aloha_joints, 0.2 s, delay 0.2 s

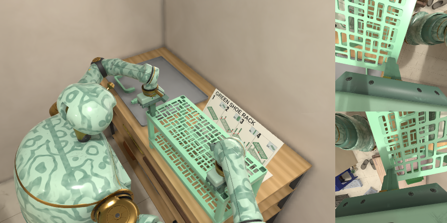R joints 104 59 -81 120 142 -124 16, 417 -256 1041, 1 0 -100, 100 0 1, 0. L joints 100 50 -76 121 142 -125 28, 412 199 1041, 1 -3 -100, -100 -2 -1, 0. Torso joints 292. Base. Camera 25 -543 1825, 39 62 -68, 84 -54 -1
[1.748, 0.871, -1.326, 2.112, 2.484, -2.190, 0.481, 0.00, 1.816, 1.027, -1.410, 2.100, 2.479, -2.166, 0.278, 0.00, 0.292, 0.000, 0.000, 0.000]

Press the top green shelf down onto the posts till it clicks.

[1.800, 0.868, -1.335, 2.089, 2.544, -2.206, 0.482, 0.00, 1.869, 1.017, -1.417, 2.074, 2.546, -2.194, 0.289, 0.00, 0.291, 0.000, 0.000, 0.000]
